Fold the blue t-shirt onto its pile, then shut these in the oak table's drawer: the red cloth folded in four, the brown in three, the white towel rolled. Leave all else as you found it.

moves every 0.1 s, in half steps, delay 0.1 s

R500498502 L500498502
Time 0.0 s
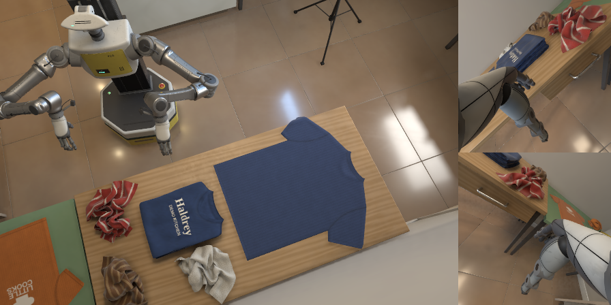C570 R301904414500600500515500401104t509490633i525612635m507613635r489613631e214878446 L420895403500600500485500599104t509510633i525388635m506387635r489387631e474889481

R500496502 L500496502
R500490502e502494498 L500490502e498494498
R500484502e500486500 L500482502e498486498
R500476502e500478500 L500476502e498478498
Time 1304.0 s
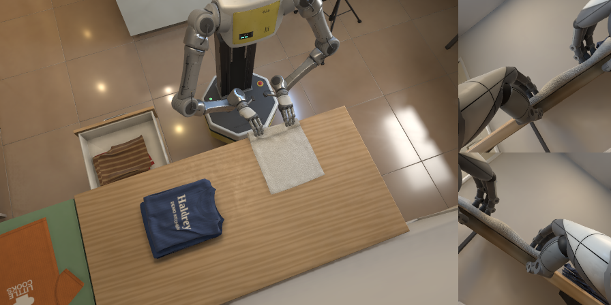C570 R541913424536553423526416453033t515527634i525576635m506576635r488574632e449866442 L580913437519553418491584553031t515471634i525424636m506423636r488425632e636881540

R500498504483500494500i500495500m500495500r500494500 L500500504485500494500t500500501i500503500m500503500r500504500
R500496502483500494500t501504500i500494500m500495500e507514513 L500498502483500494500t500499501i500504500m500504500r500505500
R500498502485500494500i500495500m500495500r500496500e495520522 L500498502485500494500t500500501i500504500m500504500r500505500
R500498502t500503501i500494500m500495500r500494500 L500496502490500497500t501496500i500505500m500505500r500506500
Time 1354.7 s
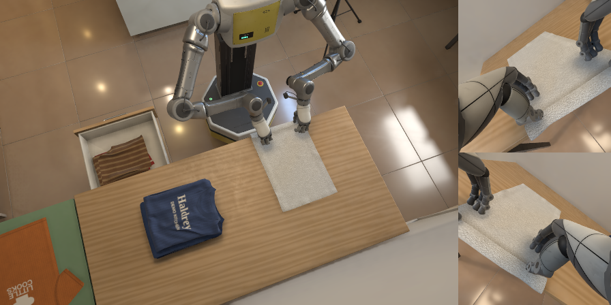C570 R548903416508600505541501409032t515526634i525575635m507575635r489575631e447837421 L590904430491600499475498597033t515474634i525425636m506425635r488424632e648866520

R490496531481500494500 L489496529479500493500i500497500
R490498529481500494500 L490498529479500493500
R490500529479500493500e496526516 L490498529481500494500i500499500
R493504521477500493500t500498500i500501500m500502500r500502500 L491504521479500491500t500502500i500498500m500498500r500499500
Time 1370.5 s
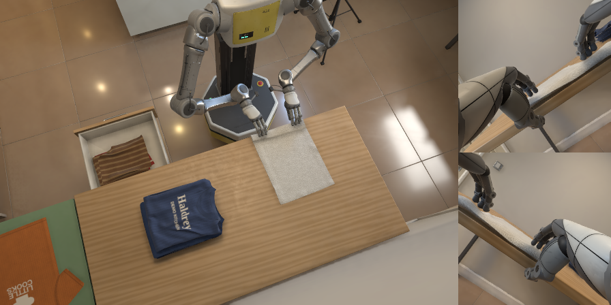C570 R545912425531571437531430436054t513515634i525586636m507586635r489587632e447862438 L586911439515571431485571569054t513485634i524414636m507414636r488413631e637880552

R503516494487500494500t501504500i500496500m500496500r500495500e513510506 L500516496488502497500t501495500r500505500
R502514496488500497500t500503500m500499500r500495500 L500514496486500496500i500503499m500502499r500506500
R500506502488500497500t501510499i500494499m500497500r500494500 L500508500487500494500t501490499i500506499m500504499r500508500
R497500508489500495500t500501500i500497500r500498500 L499502506489500495500t500499500i500504500r500501500
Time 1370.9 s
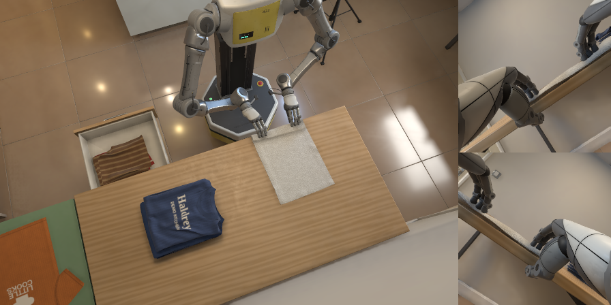C570 R545915423534563430529422444045t514521634i525582636m507582635r489580632e450865440 L587915438517563424488578561044t514479634i524419635m507419635r488420631e636880550

R497500508487500494500t500502500i500494500m500494500r500496500 L497498508488500497500t500497500i500507500m500505500r500502500
R495500509486500496500t500502501r500494500 L497498508486500496500t500497500m500505500r500504500
R497498510486500496500i500494500m500495500 L497498508487500494500i500506500r500505500
R497498510487500494500t501504500i500494500m500495500r500495500 L497498508487500494500t501496500i500504500m500505500r500505500
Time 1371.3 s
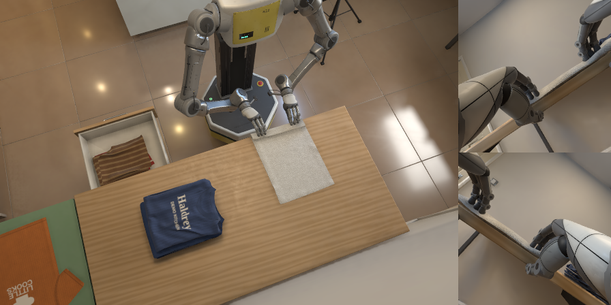C570 R545914425536554424526416453036t514525634i525577636m507577635r489575632e452867442 L587914439520554418490584553032t515474634i524426636m507425635r488425631e635881550

R497500510489500495500t501505500i500493500m500495500 L497498508486500496500t501497500m500504500r500503500
R497500508488500497500t501505500i500493500m500495500r500496500 L497498508488500497500t501495500i500504499m500505500r500504500
R498498504492500497500i500492499m500494500r500494499 L498496504492500497500t501496500i500506500m500505500r500505500
R498496502496500500500t501504500i500492499m500494500r500494499 L498496500t501496500m500505500r500505500
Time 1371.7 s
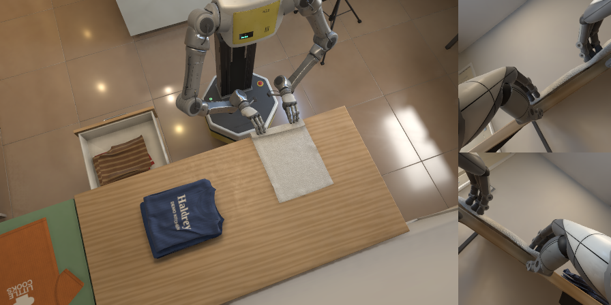C570 R545914426538545419523411461025t515531634i525572636m507572636r489571632e453869444 L586914441521546414493589545023t515469634i525430635m507430635r488429631e634881549

R498496500t501504500m500494499 L500494500498500500500t500497500r500504500
R498496500t500504499i499495499m500498499r500495500 L500492500t501497500i500503500m500504500r500504500
R500496500t501511497i498491497m500496498r500494500 Lt501497500i500506500m500505500r500505500
R500496500502502500500t500502500i499495499m500496500r500498500 L500496500502500500500t501496500m500505500r500505500
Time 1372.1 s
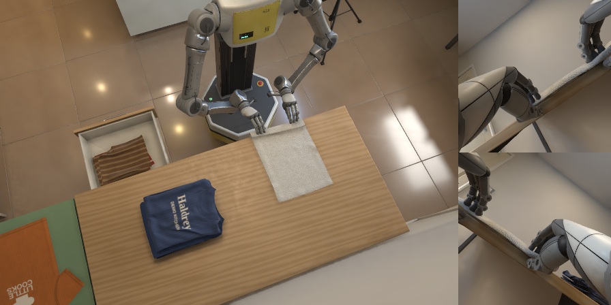C570 R545913426538544419523410462017t516535634i525567636m507568635r489565631e453869444 L586913440521545413494589544014t516466634i525435636m507436635r488435631e635881548

R498496500504500500500t500502501i500494500m500495500r500496500e501494492 L500496502504500500500i500506500m500505500r500505500
R498496502506500501500t500497500i501500500r500494500 L500496502504500500500t501496500i500506499m500505500r500505500
Rt500499500m500494500 L500496502504500502500i500507500m500505500r500505500
R500498500504500502500i500501499m500494499r500493499 L498496502504500502500t501496500i500506499m500506499r500505500
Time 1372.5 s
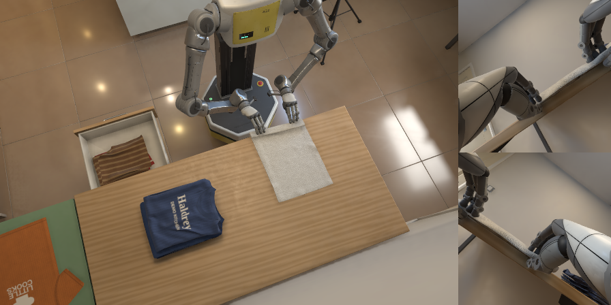C570 R545912426537547420523412459016t516533635i525566636m507565636r489561632e453868443 L586912440521547414493588547003t517461634i525442636m507441636r488441631e635881549

R500496500m500494500r500492499 L498496502t501496500i500506499m500506499r500505500
Rt500503500i499499500m500498499r500494499 Lm500506499r500505500
Rt501512497i499494499m499496498r500499499 L500498500t501494500
Rt502520494i498489497m499493497r500499498 Lt501494500
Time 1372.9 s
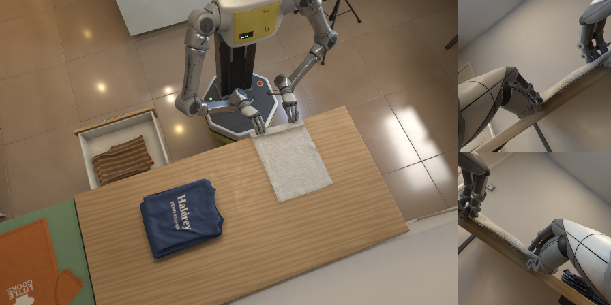C570 R545912426537548421524412458016t516533635i525567636m507562636r489558633e453868442 L586912440521548415492588548000t517460635i526447636m507445636r488447632e635881550

Rt503524491i498487495m499491496 Lt501493500m499504499
Rt502521492r500495498 Lt501491499
Rt501518494 Lt501490497i499505498m499505498
Rt501515495 Lt502482493i497509496m499508496
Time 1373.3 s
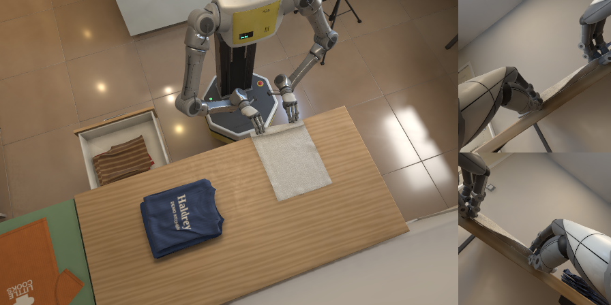C570 R545912426537548421524412458003t517543632i524563635m506562636r489558632e453868442 L586912440520548415492588548000t517457636i525447635m507445637r488448632e635881550

Rt501514495 Lt503475490i496513495m499510495
Rt501514495 L500500502t503476490
Rt501514494 L499502506496500498500t501485494i497508497m500503497r500497500
Rt501514494 L497502510490500497500t499502498i498499499m500494499r500489501
Rt501514494 L497502510488500497500t498512500i498493499m500487499r500490500
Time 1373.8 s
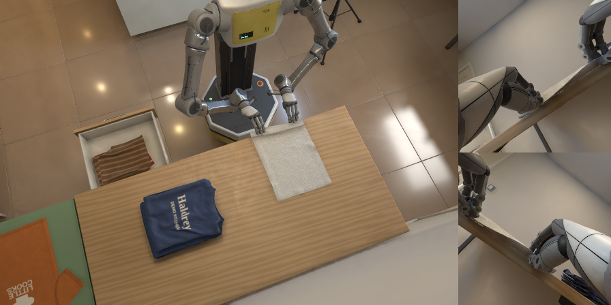C570 R545912426537548421524412458003t518543632i524563635m506562636r488558632e453868442 L586912441521547414493588547000t518451634i527445636m506447636r488448631e635881550

Rt501514495 L497502510489500495500t498513500i500489500r500488500
Rt501514495 L497502510489500495500i500490501m500491501
Rt501514495 L495500507488500497500t500501500i500497500m500500501r500499500
Rt501514495 L495496505t500501500i499498499m500499500r500498500
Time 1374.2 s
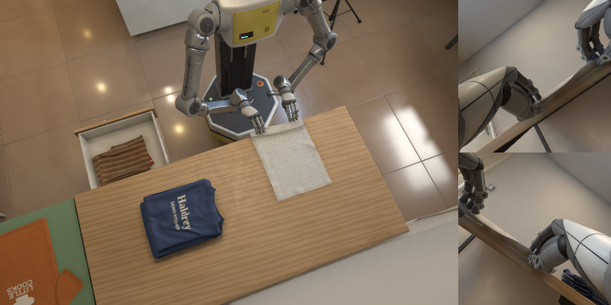C570 R545912426537548421524412458003t518543632i524563635m506562636r488558632e453868442 L586912442522538410496592539013t516464634i526436636m506435635r488434632e634882549

Rt501514494i499489496 L500490502500500500500t499504500i499495499m500496499r500496500
Rt501514494 L500486500t499509500i500491500m500491499r500491500
Rt501514494 L500486500502500500500i500492500m500492500
Rt501514494 L500488500504500502500r500495500
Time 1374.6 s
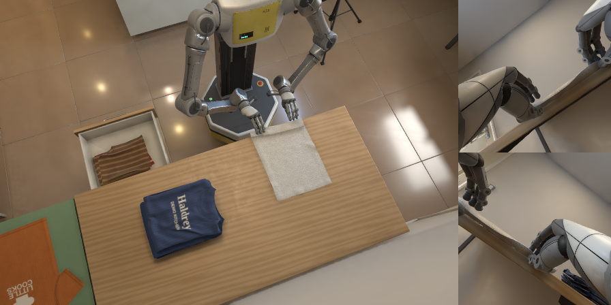C570 R545912426537548421524412458003t518543632i524563635m506562636r488558632e453868442 L585910443522536410497593537021t516468634i525431635m506431635r488430632e634882549

Rt501515495 L500488498506500503500t500501500i500499500m500499500r500499500
Rt501515495 L503490494512500503500t499504500i500497500m500497500r500497500
Rt501515495 L505492489519500506500t499507500i500494500m500493500r500494500
Rt501515494m500491496 L504494486525500509500t499508500i500492500m500492500r500492500
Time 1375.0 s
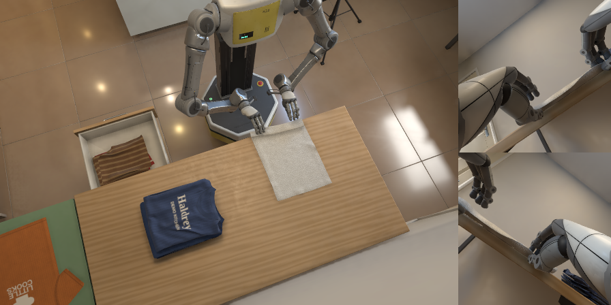C570 R545912426537548421524412458003t518543632i524563635m506562636r488558632e453868442 L586908442522542412495591542030t515472634i525426635m506426635r488425632e635881550

Rt501515494 L503494488527500509500
Rt501515494 L505494489525500509500
Rt501515494 L504496486525500509500e504498497
Rt501515494 L504496484525500509500e505498491
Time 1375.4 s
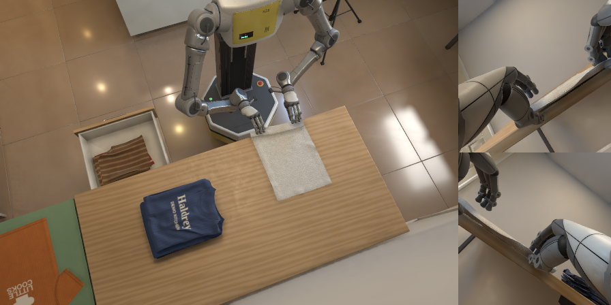C570 R545912426537548421524412458003t518544632i525563635m506562636r488558632e452868442 L587908439518560422489580559045t514480634i525418635m507418635r488418632e636880552

Rt501515494 L504496486523500507500
Rt501515494 L503504494
Rt501515494 L500514500
R500500502t501515494 L498518502
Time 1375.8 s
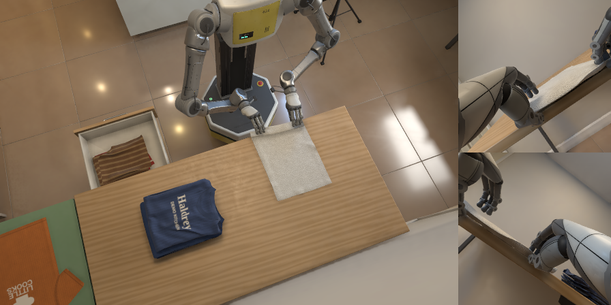C570 R545912426537548421524412458003t518544632i525563635m506562636r488558632e452868442 L587909436515572432485569571046t514480634i525418635m507418635r488417632e637880551

Rt501515494 L498518502498500500500
Rt501515494 L500520502496500500500
Rt501515494 L500518502496500500500t500498500i500501500m500501500r500502500
Rt501515494 L499512506492500497500t501495500i500505500m500505500r500506500
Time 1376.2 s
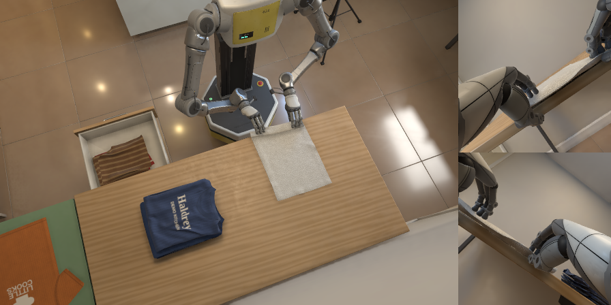C570 R545912426537548421524412458003t518544632i525563635m506562636r488557632e452868442 L587913436515571431485570570046t514480634i525418635m507418635r488417632e636881551

Rt501515494 L497504510488500497500t501491500i500508500m500509500r500509500
Rt501515494 L497502510486500496500t501491500i500512500m500511500r500506500
Rt501515494 L497502510487500494500t500498500i500501500m500501500r500504499
Rt501515494 L497502512487500494500t500492499i499506499m500504499r500505499
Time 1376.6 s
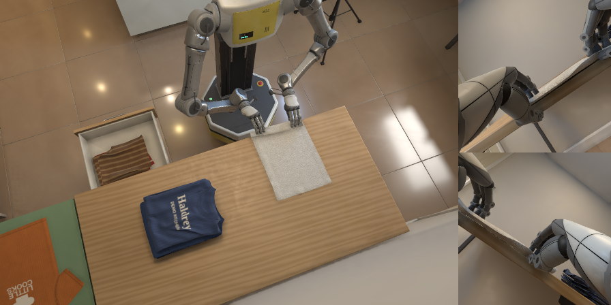C570 R545912426537548421524412458003t518544632i525563635m506562636r488557632e452868442 L587914437517565426487576563034t515473634i525422636m507423636r488424632e635881551

Rt501515494 L497502512487500494500t500501500i500501499m500501499
Rt501515494 L497502510486500496500
Rt501515494 L497502510486500496500t500495499i500506499m500504499r500503500
Rt501515494 L497500510487500494500t500501500i500501500m500502500r500501500
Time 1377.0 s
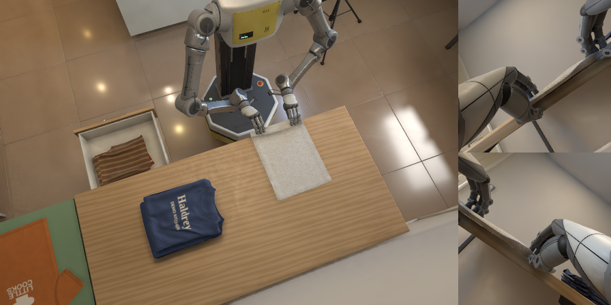C570 R545912426537548421524412458003t518544632i525563635m506562636r488557632e452868442 L587914439519556419490583555031t515470634i525423635m507424635r488427631e634881551

Rt501515494 L497500510487500494500t500499500i500504500m500505500r500502500
Rt501515494 Li500504500m500504500
Rt501515494 Lt500500501
Rt501515494 L498500502t500498500i499502500m500502499r500503500
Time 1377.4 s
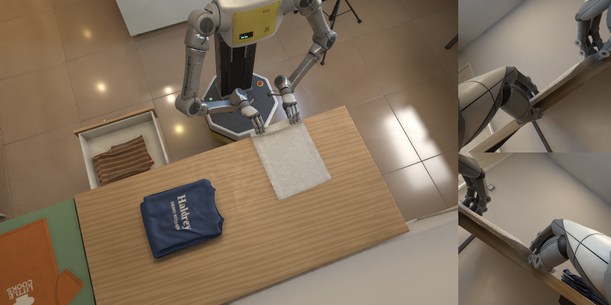C570 R545912426537548421524412458003t518544632i525563635m506562636r488557632e452868442 L586914440521548415493588548027t515469634i525426635m507426636r488428632e634882551

Rt501515494 Lt501489497i499506498m500505498r500504500
Rt501515494 Lt500500501i500503500m500503500r500500499
Rt501515494 Lt500496499i500504499m500503499r500503500
Rt501515494 L500500502t500493498i499507499m500504499
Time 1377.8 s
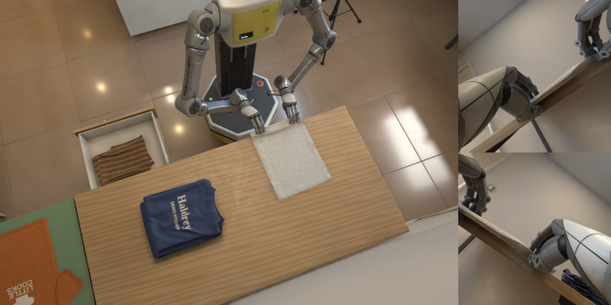C570 R544912426537548421524412458003t518544632i525563635m507562636r488557632e452868442 L586914440521548415493588548021t516465634i525428635m507428635r488430631e634882550

Rt501515494 Lt499503500i500502500m500501500r500499500
Rt501515494 L500500502500500500500i500502500
Rt501515494
Rt501515494 Lm499501500
